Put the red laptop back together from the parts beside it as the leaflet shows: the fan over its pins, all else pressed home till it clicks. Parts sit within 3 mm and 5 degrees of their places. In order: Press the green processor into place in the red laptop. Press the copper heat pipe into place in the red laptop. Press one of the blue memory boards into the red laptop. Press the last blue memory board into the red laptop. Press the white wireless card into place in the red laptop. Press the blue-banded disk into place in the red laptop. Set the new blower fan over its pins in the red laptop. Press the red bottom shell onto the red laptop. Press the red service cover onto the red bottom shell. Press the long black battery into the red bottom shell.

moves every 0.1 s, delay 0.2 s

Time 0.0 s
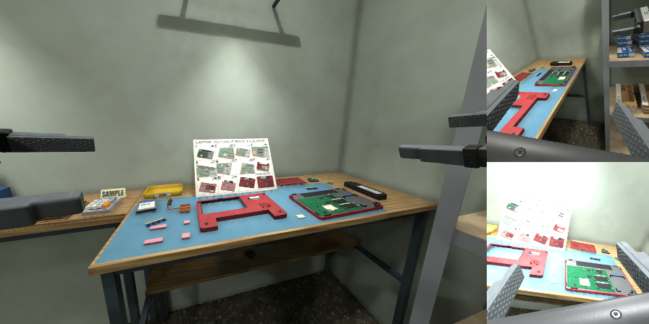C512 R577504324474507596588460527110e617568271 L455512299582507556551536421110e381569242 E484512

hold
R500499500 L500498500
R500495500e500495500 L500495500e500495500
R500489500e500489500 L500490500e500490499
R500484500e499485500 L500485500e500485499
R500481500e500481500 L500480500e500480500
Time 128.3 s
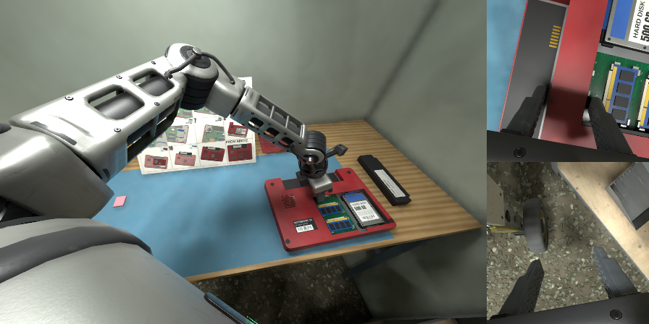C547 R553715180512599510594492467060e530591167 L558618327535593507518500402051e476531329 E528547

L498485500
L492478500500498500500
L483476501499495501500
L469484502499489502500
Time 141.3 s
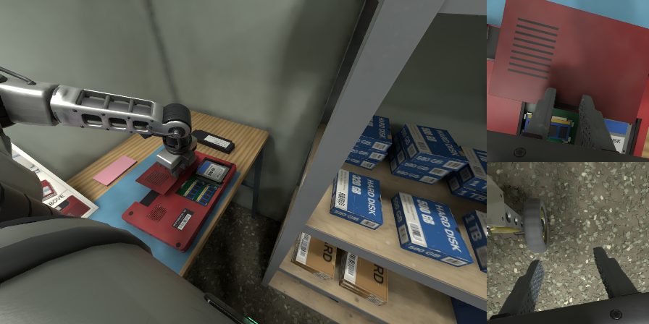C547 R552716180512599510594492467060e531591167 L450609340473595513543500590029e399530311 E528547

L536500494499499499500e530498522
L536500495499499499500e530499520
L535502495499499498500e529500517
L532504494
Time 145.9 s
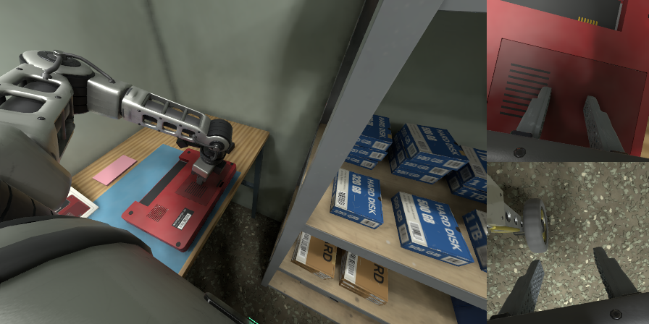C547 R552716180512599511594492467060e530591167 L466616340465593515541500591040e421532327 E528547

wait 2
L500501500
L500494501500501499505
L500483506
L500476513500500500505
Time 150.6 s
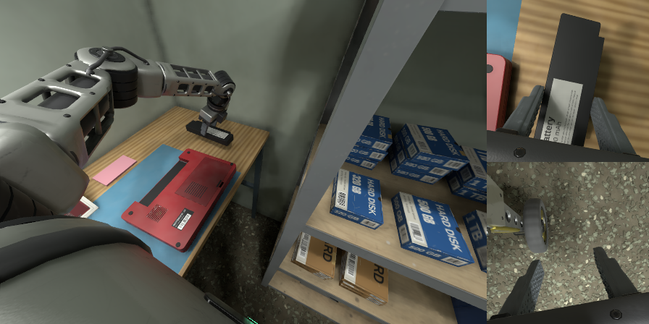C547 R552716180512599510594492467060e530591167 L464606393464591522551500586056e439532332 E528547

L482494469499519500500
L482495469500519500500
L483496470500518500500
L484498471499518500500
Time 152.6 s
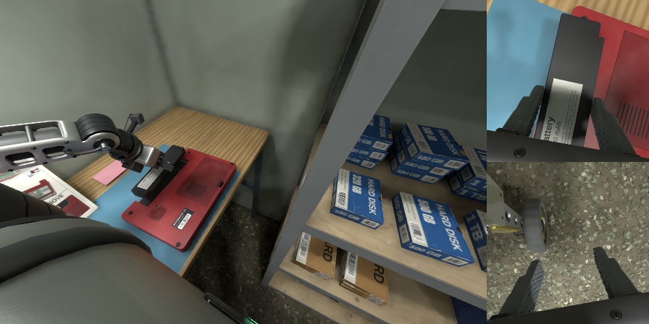C547 R552715180512599510594492467060e530591167 L435604341515590540594500465056e378536271 E528547

L500510500
L500507500
hold
L500500499
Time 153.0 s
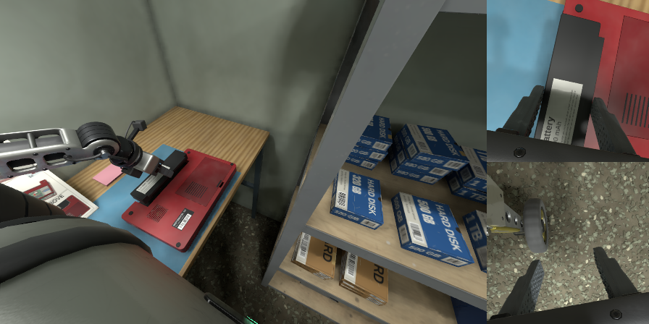C547 R552716180512599510594492467060e531591167 L435609340517591539591500459056e378536269 E528547

hold
hold
L498503500498500500500
L497506500496500501500
L498506500
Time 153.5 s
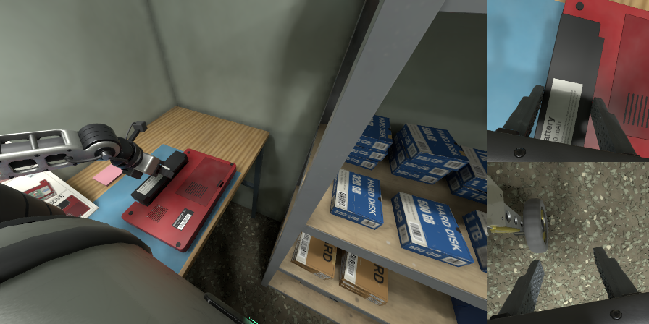C547 R552716180512599510594492467060e531591167 L435609340517591538591500459056e378536270 E528547

L500504501
L501502501
L501501501501500500500
L501501501502500499500
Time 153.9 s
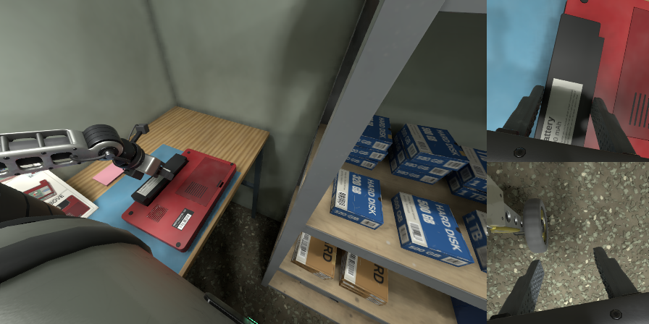C547 R552716180512599510594492467060e531591167 L434612340516592535591500459056e379535272 E528547

L501502499503500499500
L500505498503500499500
L501506498
L500507499
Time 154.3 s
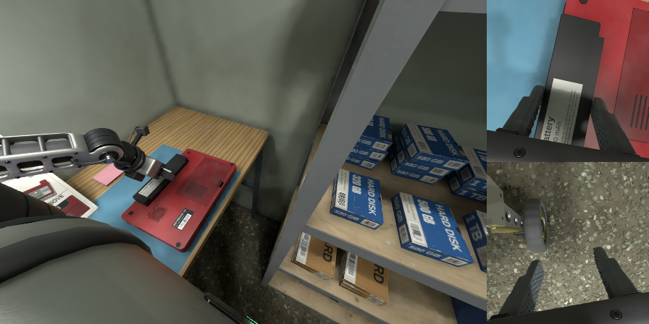C547 R552716180512599510594492467060e531591167 L435613340517591538591500459056e379535272 E528547

L500506499
L499503500
hold
hold
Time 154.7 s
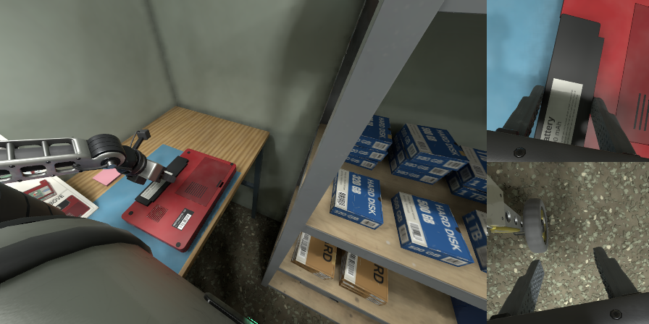C547 R552716180512599510594492467060e531591167 L435616340518591539591500459056e379535273 E528547

L499504500e501497505
L499506500e501495506
L499507500
hold
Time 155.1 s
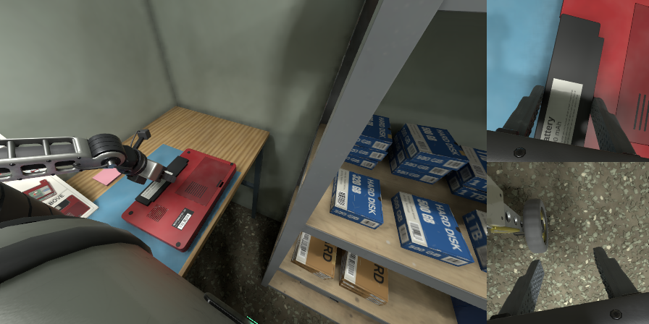C547 R552715180512599511594492467060e530591167 L435616341518590539591500459056e379534274 E528547

hold
L499504500
L499502500499500501515
L499501500499500501509
hold
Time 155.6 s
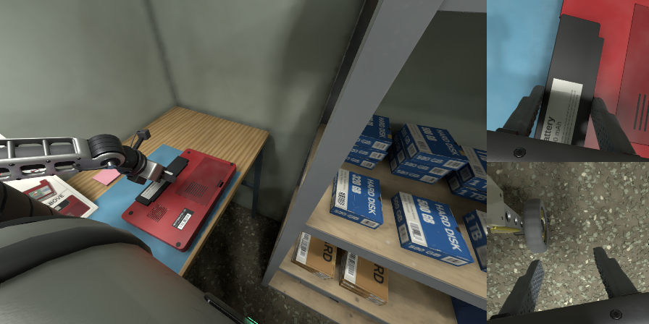C547 R552716180512599510594492467060e531591167 L435616340518590539591500459057e379534274 E528547

hold
L500500500
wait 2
L500496500
L500491500
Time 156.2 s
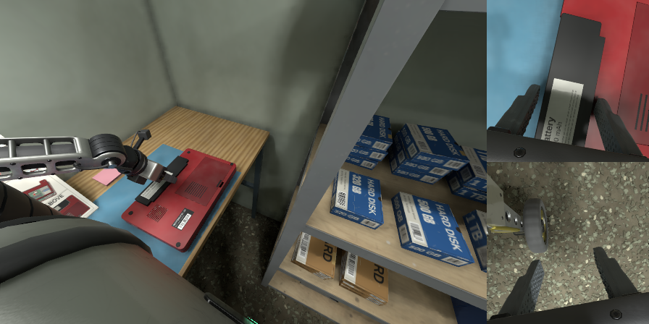C547 R552715180512599510594492467060e531591167 L435616340517591538591500459065e379534274 E528547

L500483499
L499475500500500500510
L494468503
L490464505500500500515
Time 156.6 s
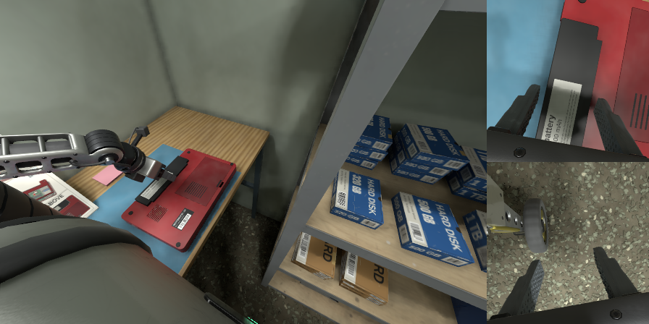C547 R552715180512599510594492467060e531591167 L435612340517591538591500459065e378534272 E528547

L488463505e498502484
L488465505e499505487
L493478504
L497493502
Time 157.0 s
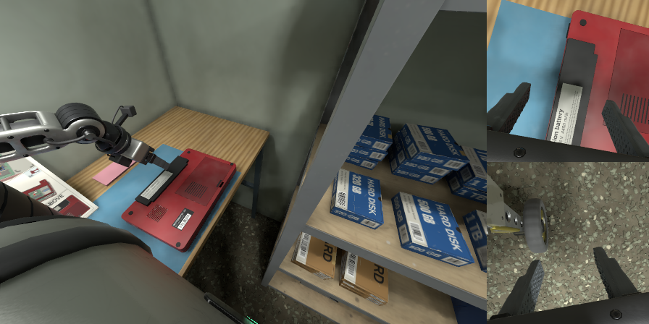C547 R553715180512599510594492467060e530591167 L431597342517591539591500459085e377533265 E528547

hold
hold
L500500500
hold
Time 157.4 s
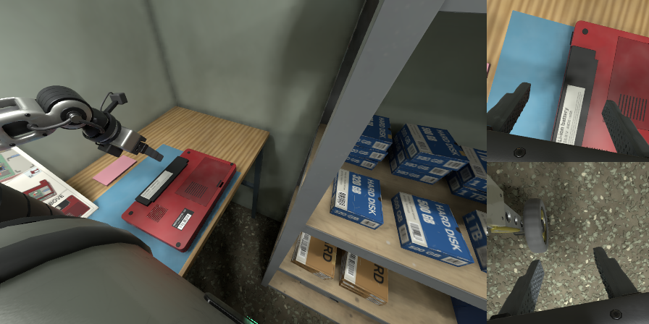C547 R552716180512599510594492467060e531591167 L429591343517591538591500459085e377534264 E528547

hold
hold
hold
hold
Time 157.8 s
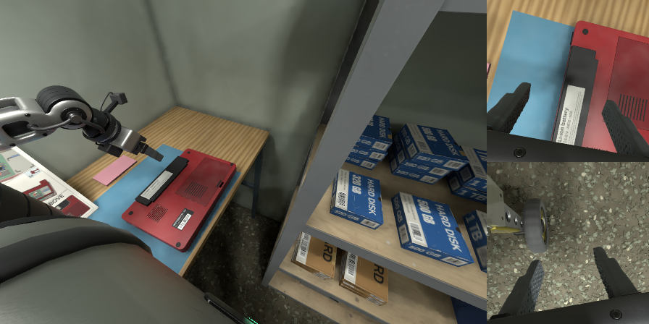C547 R552716180512599510594492467060e531591167 L429591343517591538591500459085e377534264 E528547

hold
hold
hold
hold
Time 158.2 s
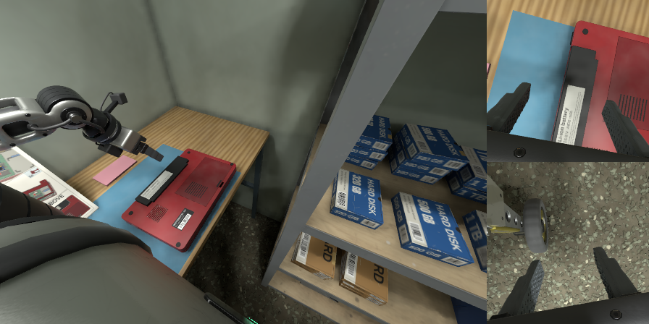C547 R552716180512599510594492467060e531591167 L429591343517591538591500459085e377534264 E528547

done
